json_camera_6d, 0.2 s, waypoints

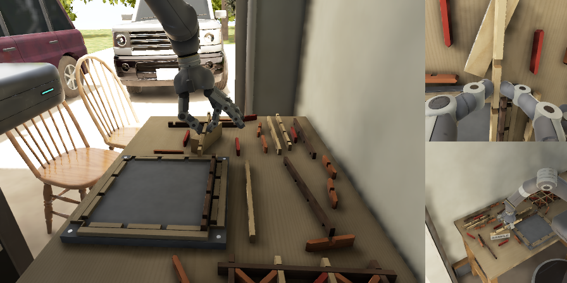R -25 -46 773, 19 89 42, 98 -14 -15, 6, tips 0 -15 176, 30 108 169, 0 14 178, -30 108 169. Base. Camera 396, -3 -90 -44
{"arm": {"position": [-0.025, -0.046, 0.773], "rotation": [0.075, -0.440, 0.895, 0.978, -0.142, -0.152], "gripper": 0.006, "thumb": [0.000, -0.015, 0.176], "index": [0.030, 0.108, 0.169], "middle": [0.000, 0.014, 0.178], "ring": [-0.030, 0.108, 0.169]}, "base": [0.000, 0.000, 0.000]}

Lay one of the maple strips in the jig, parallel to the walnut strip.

{"arm": {"position": [-0.026, -0.047, 0.773], "rotation": [0.075, -0.439, 0.895, 0.977, -0.146, -0.153], "gripper": 0.000, "thumb": [0.000, -0.011, 0.175], "index": [0.030, 0.108, 0.169], "middle": [0.000, 0.007, 0.176], "ring": [-0.030, 0.109, 0.169]}, "base": [-0.050, 0.000, 0.002]}
